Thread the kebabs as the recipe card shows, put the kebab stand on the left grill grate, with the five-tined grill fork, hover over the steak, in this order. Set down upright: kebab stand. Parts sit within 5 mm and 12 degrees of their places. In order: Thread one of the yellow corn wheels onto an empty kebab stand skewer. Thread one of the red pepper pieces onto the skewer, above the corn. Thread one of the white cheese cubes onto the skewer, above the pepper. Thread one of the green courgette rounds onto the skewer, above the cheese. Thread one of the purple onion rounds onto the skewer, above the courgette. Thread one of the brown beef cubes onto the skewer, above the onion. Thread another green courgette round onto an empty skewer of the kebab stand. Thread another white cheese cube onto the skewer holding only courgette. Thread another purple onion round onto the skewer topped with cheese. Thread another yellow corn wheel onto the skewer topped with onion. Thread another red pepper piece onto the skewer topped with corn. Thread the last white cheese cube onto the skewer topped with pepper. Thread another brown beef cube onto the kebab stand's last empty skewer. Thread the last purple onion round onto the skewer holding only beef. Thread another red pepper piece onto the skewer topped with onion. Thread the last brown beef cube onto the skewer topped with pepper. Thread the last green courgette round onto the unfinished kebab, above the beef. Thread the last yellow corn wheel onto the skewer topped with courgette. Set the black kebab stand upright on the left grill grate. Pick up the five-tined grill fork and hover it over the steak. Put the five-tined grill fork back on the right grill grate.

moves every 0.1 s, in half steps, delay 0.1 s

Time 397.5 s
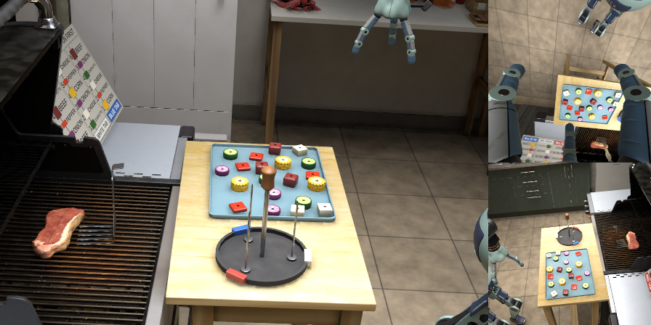C528 R603644681500600500465500406142t500418647i571541647m429541647e677586636

hold
B501502500
B505506500
B509511500
B514517500
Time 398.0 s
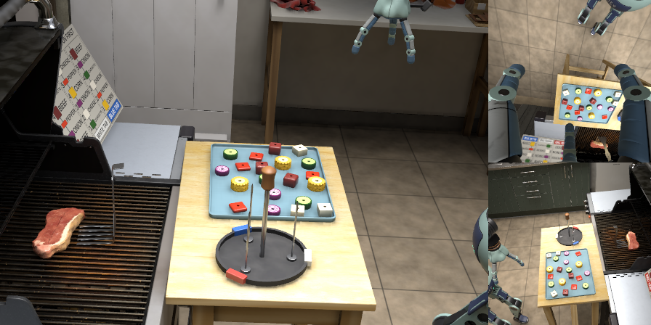C528 R602644680500600500465500406142t500418647i571541647m429541647e676586636

B518522500
B521527500
B523530500
B525533500
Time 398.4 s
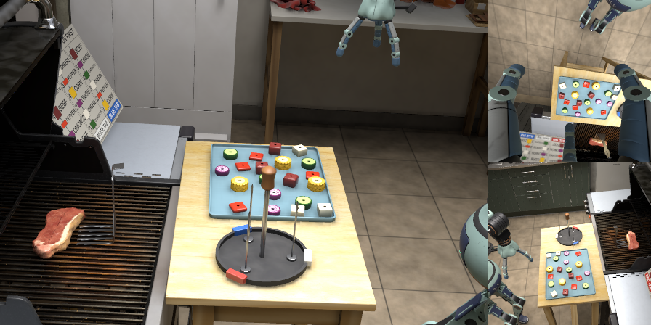C528 R590644673500600500465500406142t500418647i571541647m429541647e666586630

B527534500
B528535501
B528535501
B526534500
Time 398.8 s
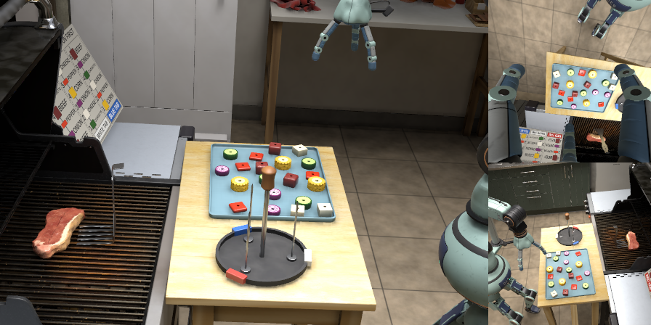C528 R573644663500600500466500406142t500418647i571541647m429541647e650586620

B525531500
B523528500
B520525500
B516521500
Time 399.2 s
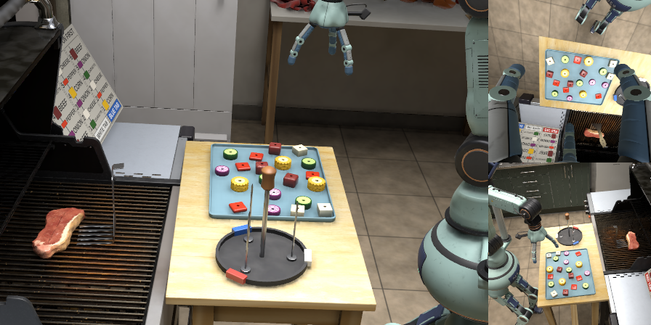C528 R558644654500600500466500406142t500418647i571541647m429541647e634586611

B512516500
B508510500
hold
hold
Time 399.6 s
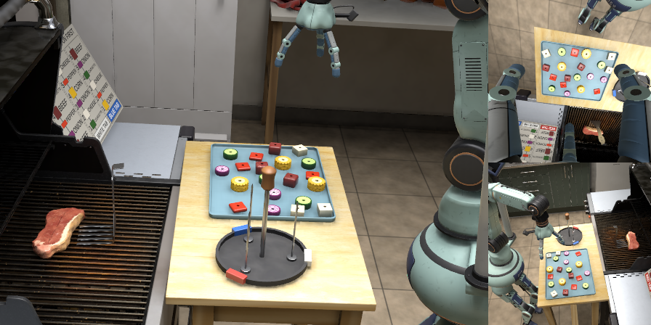C528 R551644650500600500466500406142t500418647i571541647m429541647e626586606

hold
hold
hold
hold
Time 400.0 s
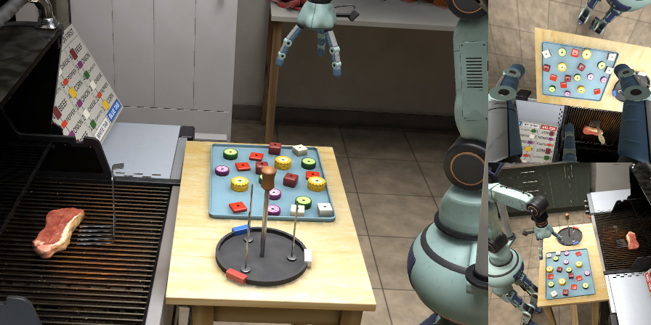C528 R552644650500600500466500406142t500418647i571541647m429541647e626586606

hold
hold
R493512496t500509500i492495500m508495500
R483524491500498500500t500512500i490494500m510494500
R478530488t500511500i490495500m510495500
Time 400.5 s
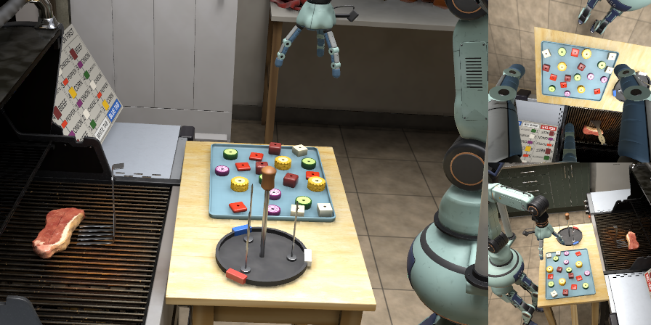C528 R551645650500600500465500406142t500420647i569540647m431540647e626586606

R476536487500498500500t500508499i491495499m509495499
R476538484500496500500t500506500i491495500m509495500
R475538485t500505500i491494500m509494500
R476538487500498500500t500506500i490494500m510494500
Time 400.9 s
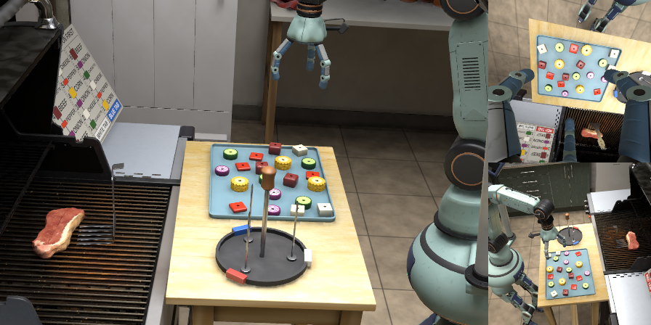C528 R546652647500600500468500405115t500433647i556532647m444532647e623587607

R476538487500496500500t500507500i490494500m510494500
R475538485t500508500i490495500m510495500
R475538485499498501500t500508500i490494500m510494500
R475536485499496501500t500508500i490494500m510494500
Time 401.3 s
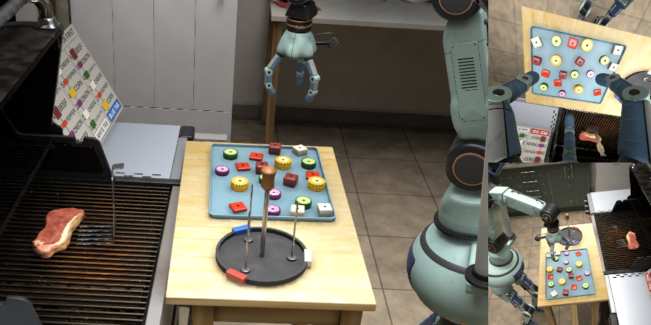C528 R541661644501600500470500405092t500441647i545526647m455526647e619588608

R475538485t500508500i490494500m510494500
R475538485501498501500t500509500i491495500m509495500
R475538485501498501500t500511500i495497500m505497500
R475538485500496500500t500512500i496498500m504498500
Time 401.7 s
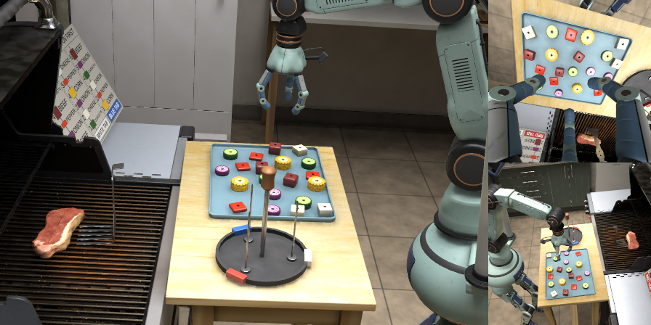C528 R535669640500600500472500404069t500451647i534519647m466519647e614589609

R475538488t500505500
R475538485499498501500t500506499i489494497m511494497
R475538485499496501500t500505500i499500500m501500500
R476536487t500509498i492495497m508495497
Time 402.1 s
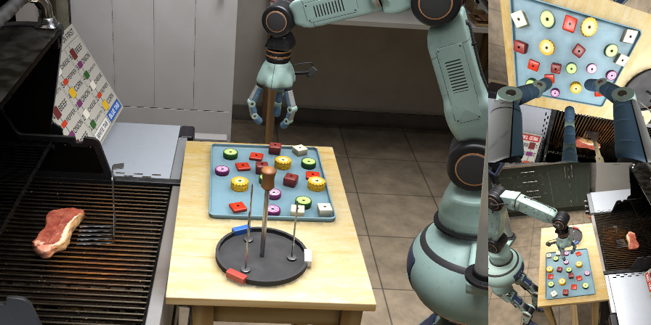C528 R529678637500600500474500403055t500461647i529517647m471517647e608592610

R473536487501498501500t500502500i505503501m495503501
R475538485501496501500i504502501
R475538485
R475538485500498500500
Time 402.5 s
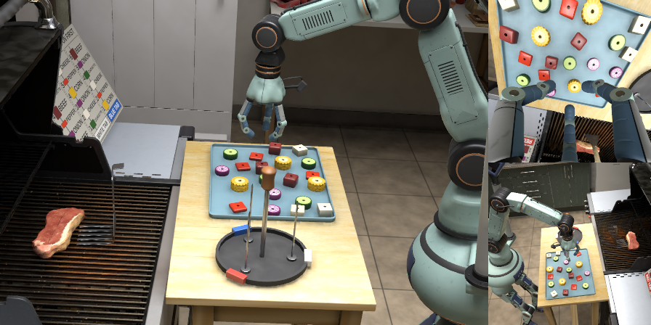C528 R524686634500600500477500403049t500466646i527516646m472516646e602594611

R476538487500498500500
R476538487500496500500
R475538485
R475538485499498501500
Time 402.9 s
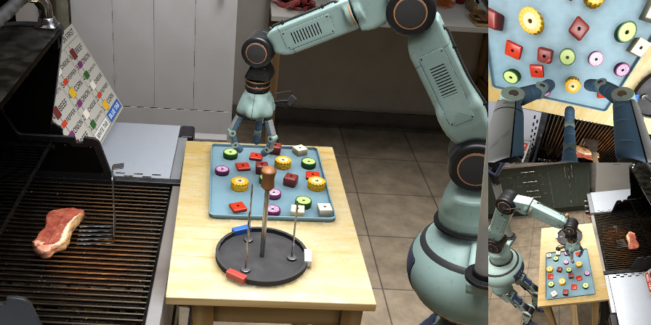C528 R518695631501600500479500402053t500465646i530517647m470517647e596598612

R475536485499498501500
R478532488500496500500
R483526491
R490516495
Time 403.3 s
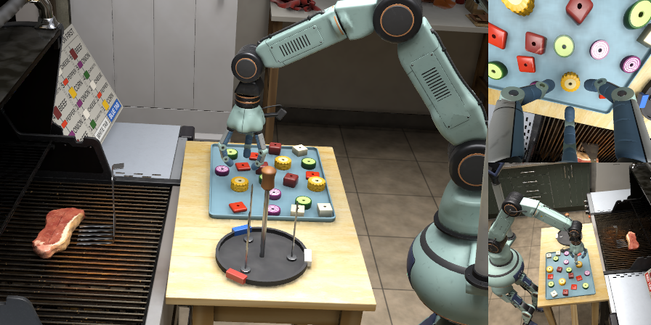C528 R513703628501600500481500402053t500465646i530517647m470517647e589602612

hold
hold
hold
hold
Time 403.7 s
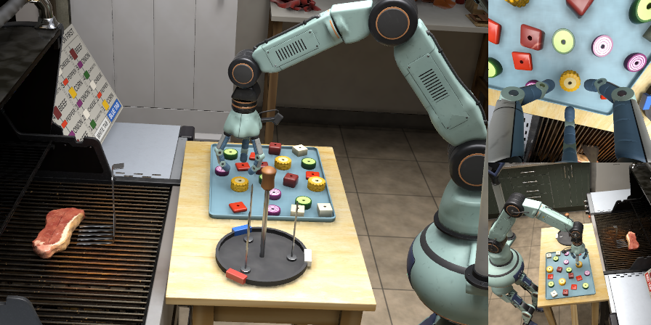C528 R512705627500600500481500402053t500465646i530517647m470517647e588603612

R500510500
R500524500
R499538499
R499546499
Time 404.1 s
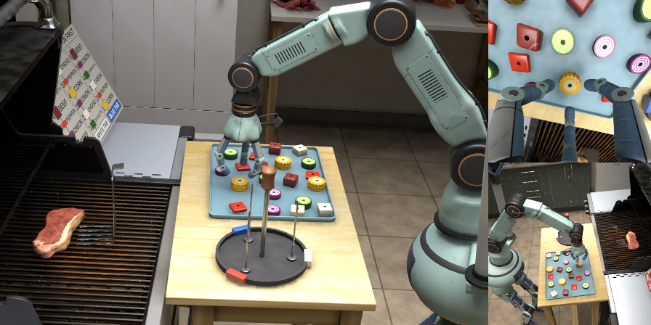C528 R512708627500600500481500402053t500465646i530517647m470517647e587604612

R500540500
R501528501
R500514500
hold
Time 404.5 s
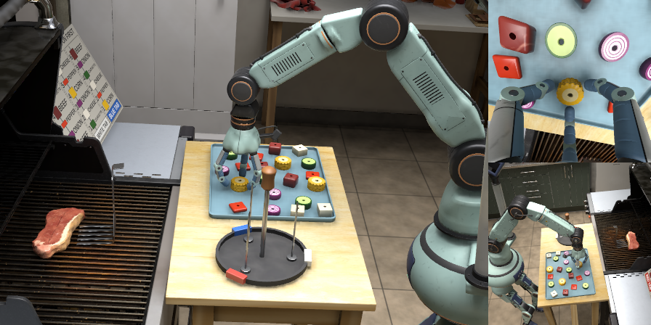C528 R512716627501600500481500402053t500465646i530517647m470518647e584607613

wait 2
Rt500504500i495497500m504498500
hold
Rt500504500m504497500
Rt500504500i495497500m504497500
